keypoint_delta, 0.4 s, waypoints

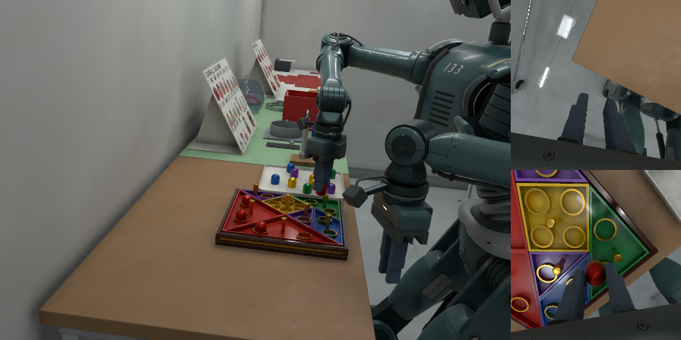R 194 426 1194, 0 100 0, 62 0 79, 24. L 241 395 731, 0 100 0, -13 0 99, 20. Base. Camera 517, 2 32 95, 100 -8 0

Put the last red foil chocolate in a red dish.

R465505389502499503497499496 L500500500501500499501500499 B500500500
